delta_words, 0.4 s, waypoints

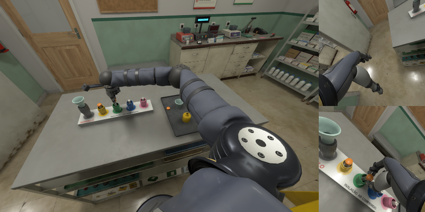R -282 457 520, 0 100 0, -42 0 91, 19, tips 16 27 124, 24 60 125, 6 61 125, -10 42 61, -21 41 55. L -578 287 -183, 0 100 0, 65 0 -76, 96, tips 15 12 123, 21 -106 124, 4 -106 125, -13 -107 122, -28 -104 102. Base. Head -41 45. Camera 582, 0 70 71, 100 0 0

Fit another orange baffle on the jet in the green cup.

R left 1 down 1 tipaway 0 close 14t500505499i500498499m500499500r500499501l500500500 L right 0 B500500500 E501500
